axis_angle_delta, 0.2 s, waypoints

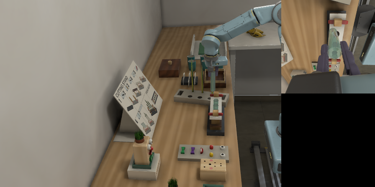R 453 -131 241, 4 -14 -99, -98 -20 -1, 23. Camera 439 1421 959, 22 -86 -46, -98 -19 -11

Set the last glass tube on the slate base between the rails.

position: -1.5 2.6 -1.8; rotation: -0.03 0.09 1.00 5.0; gripper: 1.3
